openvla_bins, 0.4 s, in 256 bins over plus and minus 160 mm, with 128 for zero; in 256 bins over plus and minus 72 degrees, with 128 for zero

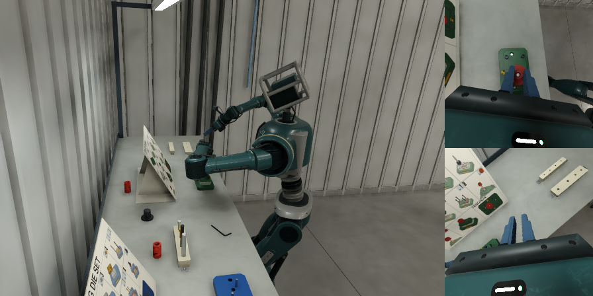R -93 -86 1918, -73 53 42, 30 -31 90, 13. L -93 109 1748, -2 52 85, 100 8 -3, 19. Base. Camera 817, 6 -94 -35

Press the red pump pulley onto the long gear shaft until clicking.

128 128 128 128 128 128 30 127 134 130 128 128 128 1 128 128 128
